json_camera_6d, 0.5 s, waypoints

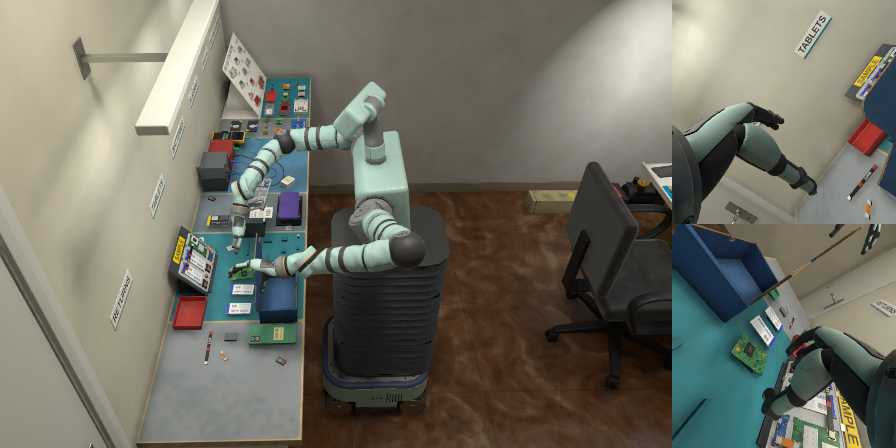R -344 82 1961, -20 82 54, 1 55 -83, 38, tips 12 5 96, 13 74 97, 6 37 62. L -251 163 1590, -56 66 50, 82 51 24, 81, tips 13 10 103, 18 -89 104, 3 -89 105. Base. Camera 1450, 0 -75 -66
{"right": {"position": [-0.344, 0.082, 1.961], "rotation": [0.979, 0.163, 0.118, 0.008, 0.553, -0.833], "gripper": 0.038, "thumb": [0.012, 0.005, 0.096], "index": [0.013, 0.074, 0.097], "middle": [0.006, 0.037, 0.062]}, "left": {"position": [-0.251, 0.163, 1.590], "rotation": [0.099, -0.547, 0.831, 0.824, 0.514, 0.240], "gripper": 0.081, "thumb": [0.013, 0.010, 0.103], "index": [0.018, -0.089, 0.104], "middle": [0.003, -0.089, 0.105]}, "base": [0.000, 0.000, 0.000]}

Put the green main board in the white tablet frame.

{"right": {"position": [-0.343, 0.154, 1.958], "rotation": [0.983, -0.122, 0.139, 0.185, 0.650, -0.737], "gripper": 0.038, "thumb": [0.013, 0.005, 0.096], "index": [0.013, 0.074, 0.097], "middle": [0.005, 0.037, 0.062]}, "left": {"position": [-0.251, 0.163, 1.591], "rotation": [0.100, -0.547, 0.831, 0.823, 0.514, 0.240], "gripper": 0.081, "thumb": [0.013, 0.010, 0.103], "index": [0.018, -0.089, 0.104], "middle": [0.003, -0.089, 0.105]}, "base": [0.000, 0.000, 0.000]}
